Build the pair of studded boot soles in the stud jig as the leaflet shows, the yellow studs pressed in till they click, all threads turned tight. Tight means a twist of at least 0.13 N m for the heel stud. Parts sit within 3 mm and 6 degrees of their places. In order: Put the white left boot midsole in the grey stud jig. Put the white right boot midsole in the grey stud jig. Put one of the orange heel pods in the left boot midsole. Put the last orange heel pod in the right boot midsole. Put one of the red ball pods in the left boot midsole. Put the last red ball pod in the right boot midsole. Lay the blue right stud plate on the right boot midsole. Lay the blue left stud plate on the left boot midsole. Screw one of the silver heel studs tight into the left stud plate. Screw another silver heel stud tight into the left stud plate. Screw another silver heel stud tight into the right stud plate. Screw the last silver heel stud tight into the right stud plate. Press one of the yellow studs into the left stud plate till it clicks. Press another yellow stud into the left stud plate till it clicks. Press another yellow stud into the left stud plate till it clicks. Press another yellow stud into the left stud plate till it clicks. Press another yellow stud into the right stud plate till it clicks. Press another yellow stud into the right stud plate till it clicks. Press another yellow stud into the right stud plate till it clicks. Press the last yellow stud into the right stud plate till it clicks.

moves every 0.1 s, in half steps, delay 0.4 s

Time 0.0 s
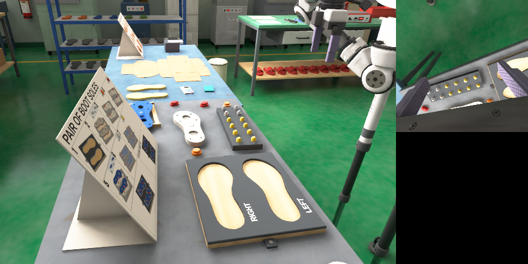C529 R591555467500600500500500400110e606530549

hold
B503502502
B509509506
B519518513
B528526519
B535533524
B540538527
B543541529
B543540529
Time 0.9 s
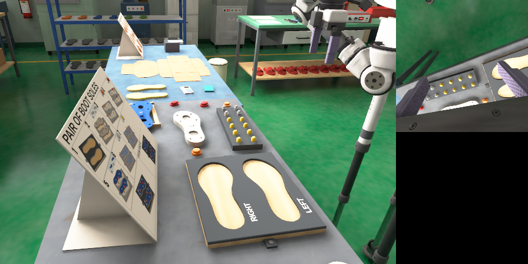C529 R586555456500600500503500400110e597530539

B540538527
B535533524
B528527519
B520519514
B511510508
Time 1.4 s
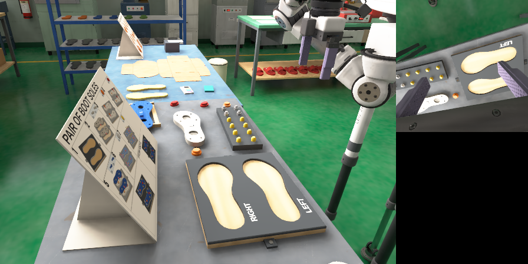C529 R568555420500600500514500401110e573530507

hold
hold
hold
hold
hold
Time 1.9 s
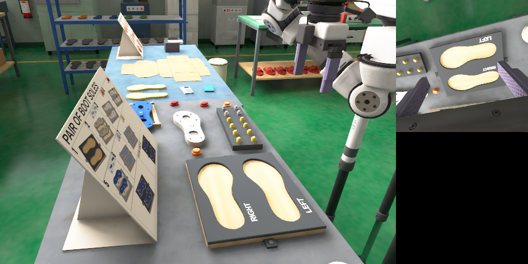C529 R563555408500600500517500401110e563530491

hold
R498504501
R491520500500492500500
R481542502500484500500
R467568505502474499500
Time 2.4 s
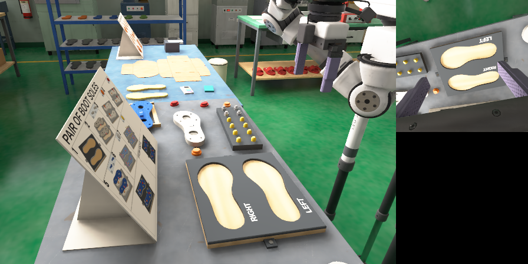C529 R564555408500600500517500401110e564530492

R459586506500468500500
R453598505500464500500e471570514
R452600505500462500500e492546521
R452598507500462500500e500538522
R457592507500466500500e506522522
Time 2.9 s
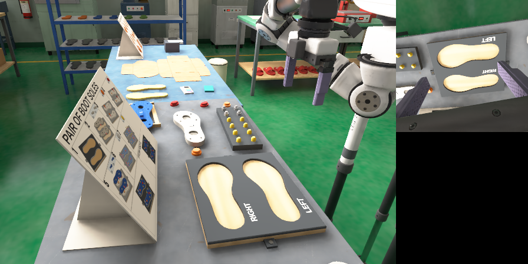C529 R557570409500600500536500407110e558540493

R464574504500472500500e502518514
R473552504499480503500e500520509
R486528502499488503500e498518505
hold
R500500500500500500500
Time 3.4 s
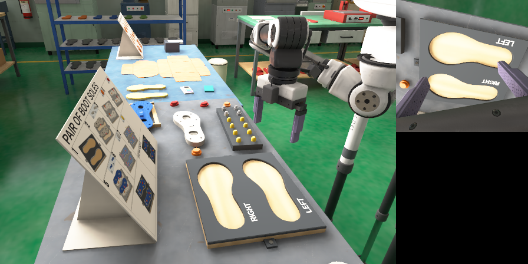C529 R547592410501600501560500420110e557549498

hold
R499502503500504500500
R487506519500516500500
R473510540500532500495
R458514565500550500500
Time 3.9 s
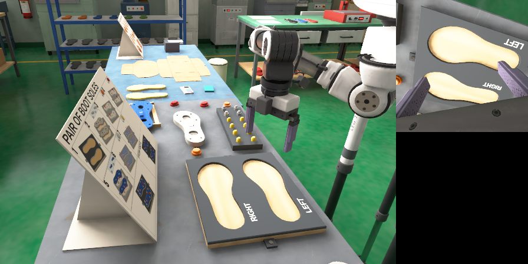C529 R545595410500600500564500423110e556552498

R449518582500564500491
R440520593500572500500
R438520596500574500497
R438522596500576500500
R438522596501576502497
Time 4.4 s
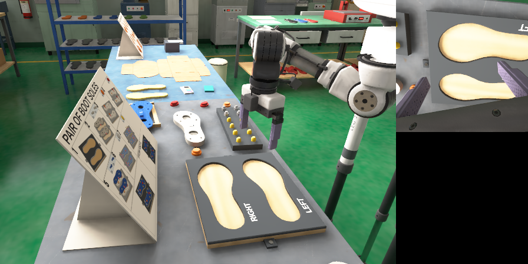C529 R537598422500600500536500407101e563553507

R438522596501576502500
R438520596501576502496e535494521
R438520596500576500500
R438520596501574502497
R438522596503574501500
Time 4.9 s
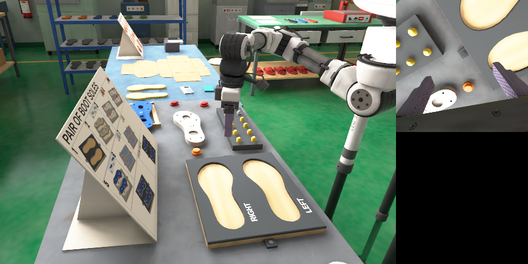C529 R521604447500600500470500405095e575555518

R439524594502574499497
R439528591500572500500
R445534584501566502500
R461540558501546502500
R479542530501526502500
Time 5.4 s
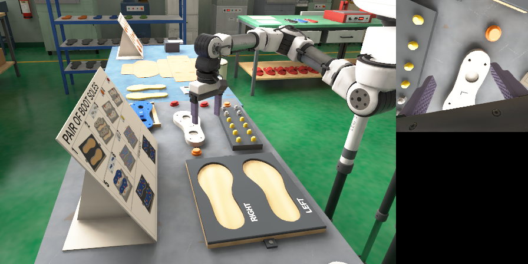C529 R504610473501600500414501449085e580555521

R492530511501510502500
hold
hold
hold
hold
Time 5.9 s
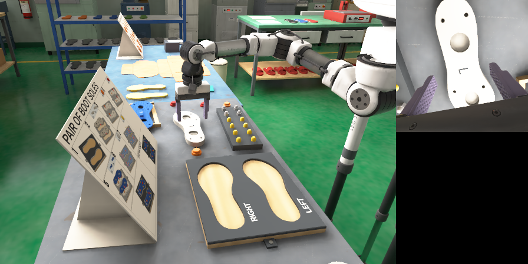C529 R497618484500600500403500477085e578559521

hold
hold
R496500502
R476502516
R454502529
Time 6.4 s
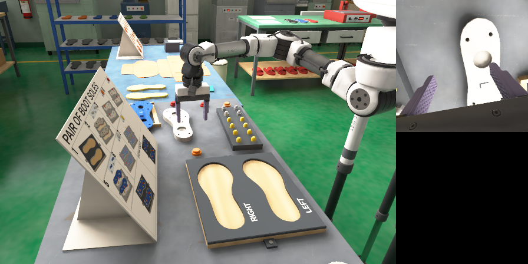C529 R497618484500600500403500477085e579559521

R444502536
R448502534
R467502523
hold
hold
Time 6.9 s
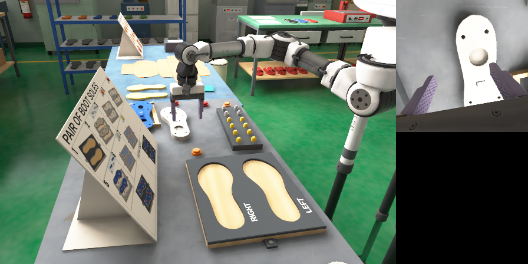C529 R489619489500600500403500477085e574560518

hold
hold
R497516504
R494532505
R494540505
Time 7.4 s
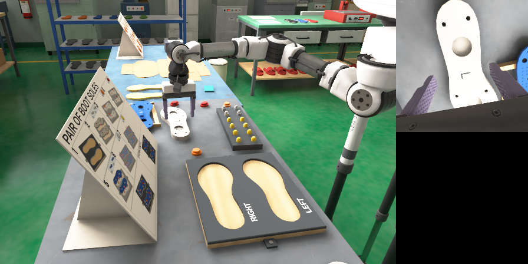C529 R485619492500600500403500476085e571561516

R496532502
R498518501
hold
hold
R500500500500502500460
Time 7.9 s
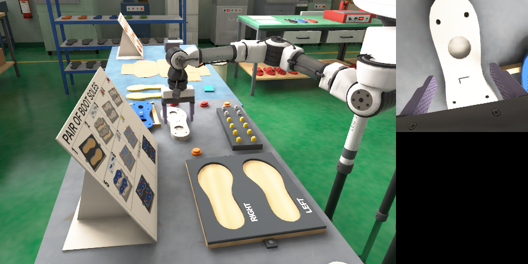C529 R484626493500600500403500476085e570564517

R500500500500502500460
R500500500500500500460
R500500500500500500460
R500500500500500500460
R500500500500500500490
R500500500500500500490
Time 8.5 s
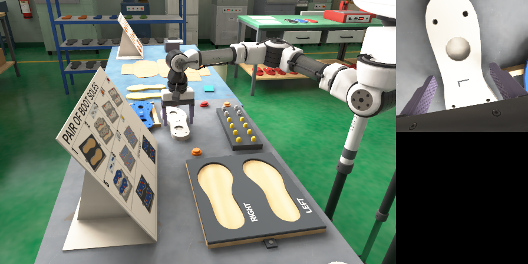C529 R484626493500600500403500477074e570565517

R500500500500500500490
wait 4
R502476499
R502450499
R505420496
R511408486
R528422458
R549448430
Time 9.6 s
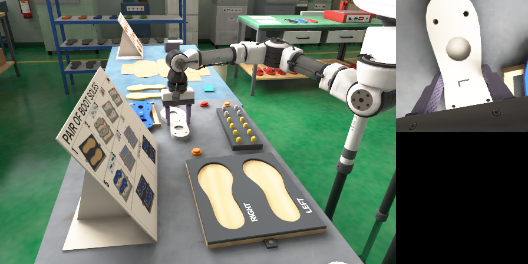C529 R484624492500600500403500477062e571563516

R560476413
R564492407499502498500
R565500404
R567502404
R567502404500502500500
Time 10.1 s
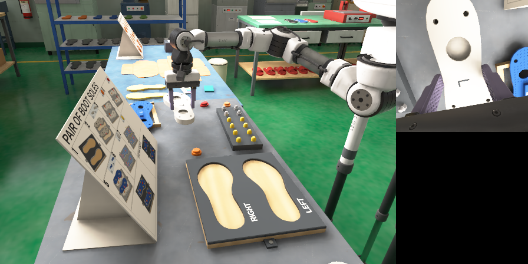C529 R491606483500600500403500477062e575553517

R567500404
R567500404
R567502404497502499500
R567502404
R567500404e465510479
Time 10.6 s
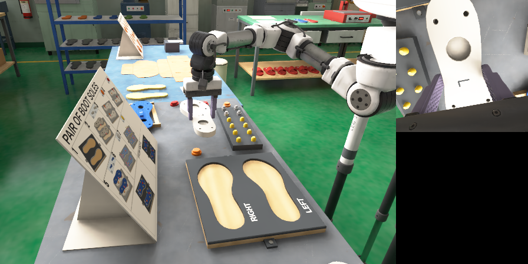C529 R509606456500600501402500479062e576549516

R567500404500502500500e458514472
R566500406
R566500406
R566498406e449498449
R565500404e438514441
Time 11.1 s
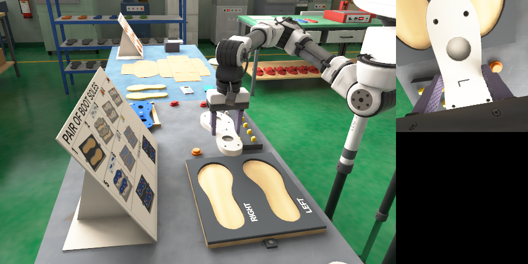C529 R525606435500600500402500480062e570548511

R566504406499502498500e441508433
R560522413e451496430
R551538427500502500500e458498436
R533550453
R514548478
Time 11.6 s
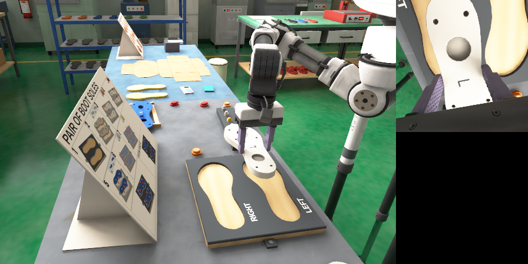C529 R542606411500600500402500481062e557548497

R505532496
hold
hold
hold
hold
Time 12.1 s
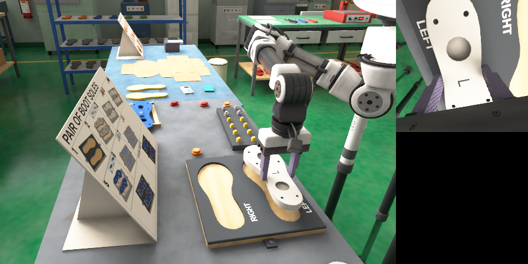C529 R551616398500600500402500482062e550550487

R497514499
R497528499
R498532501
R501526502
R500514500
hold
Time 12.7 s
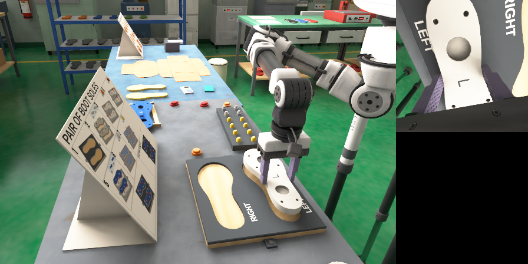C529 R551619398500600500402500482062e549551487

hold
R497506499500498500514
hold
hold
hold
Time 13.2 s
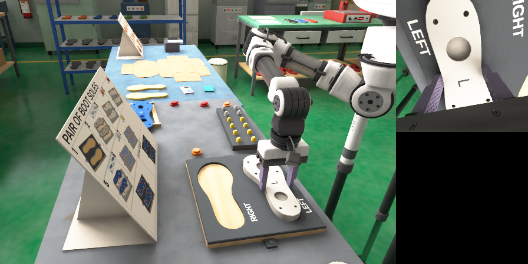C529 R552622398500600500402500482062e549552487

hold
hold
hold
hold
R500476500
R502450495
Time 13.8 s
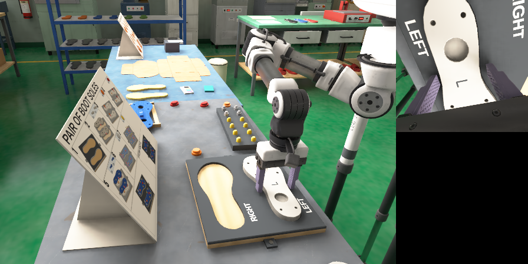C529 R551623398500600500402500482076e549552487

R507430472
R513430443500502500500e483472446
R519454411e459502411
R524482393500502500503e453516387
R526498383
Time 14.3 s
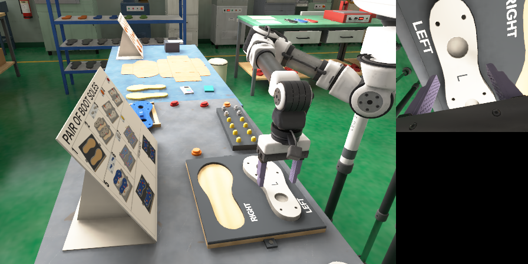C529 R552613394500600500402500482076e549548485

R525500381
R525500381
R525500381
R525500381498502501500
R526500383498502501503
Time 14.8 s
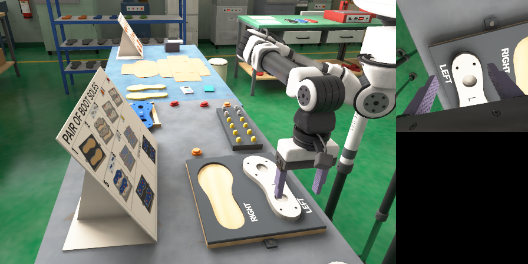C529 R557608370500600501401500483079e541548458

R526500383
R523500382498502501500
R523500382
R523504382
R522518389
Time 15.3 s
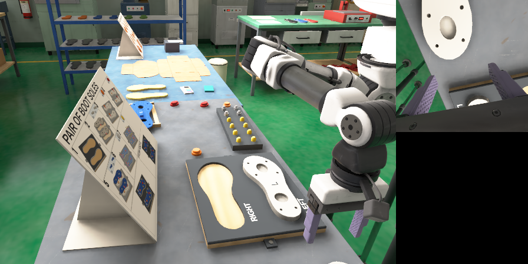C529 R564608340500600501401500484082e542548427

R519534402
R512546437498502501500
R505550469
R500534491
hold
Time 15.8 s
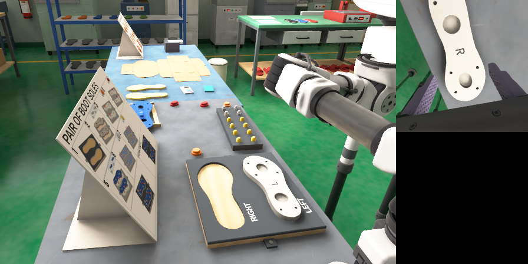C529 R570612312500600501401500485082e552553399

R497502499
hold
R498504501
R497518504
R494534505
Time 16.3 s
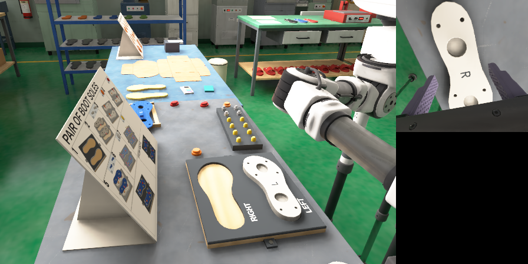C529 R571618307500600500401500486082e553556396

R492540506
R495536503
R498522501
hold
hold
